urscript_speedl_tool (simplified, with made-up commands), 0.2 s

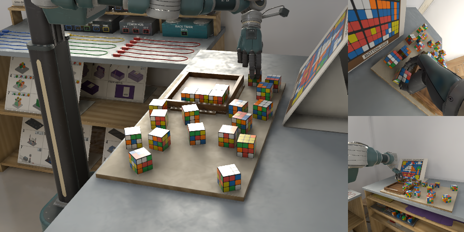R 223 602 1447, 0 100 0, -17 0 -99, 38, tips 15 21 124, 24 74 125, 6 74 125, -10 40 63, -21 39 57. Base. Camera 657, -3 46 89, 100 6 0

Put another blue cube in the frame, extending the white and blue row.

speedl(in_tool([0.003, -0.001, -0.102, 0.00, 0.00, 0.00]), a=5)
rq_move(194)
set_thumb([0.002, 0.012, -0.001])
set_index([0.002, -0.013, 0.000])
set_middle([0.000, -0.013, -0.002])
set_ring([0.000, 0.000, -0.012])
set_little([-0.002, 0.000, -0.007])
set_base([0.000, 0.000, 0.00])
